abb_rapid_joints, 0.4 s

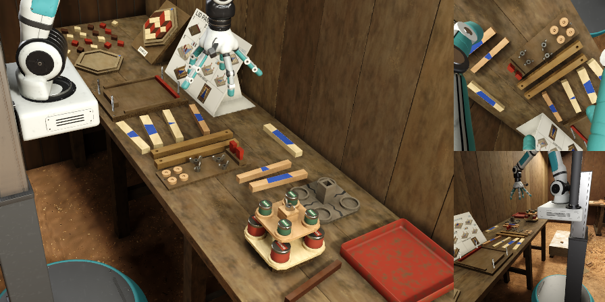R joints 19 9 113 0 59 -107, 493 -149 1154, 0 0 -100, 3 100 0, 153, tips 0 -84 147, 113 -37 129, 50 68 147, -50 68 147, -113 -37 129. Torso joints 772. Base. Camera -156 -1343 1827, 42 72 -56, 88 -47 5
MoveAbsJ [18.9,8.6,112.6,-0.1,58.8,-107.0], vmax, fine, tool0;
g_MoveTo 152.6;
Set_thumb [0.0,-84.4,146.9];
Set_index [112.9,-36.8,129.1];
Set_middle [49.6,68.1,147.0];
Set_ring [-49.6,68.1,147.0];
Set_little [-112.9,-36.8,129.1];
Set_torso [771.9];
Set_base [0.0,0.0,0.0];

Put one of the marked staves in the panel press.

MoveAbsJ [13.9,9.5,117.4,0.3,53.1,-93.0], vmax, fine, tool0;
g_MoveTo 123.1;
Set_thumb [0.0,-71.8,146.9];
Set_index [112.9,-36.9,129.3];
Set_middle [39.7,54.0,147.0];
Set_ring [-39.7,54.0,147.0];
Set_little [-112.9,-36.9,129.3];
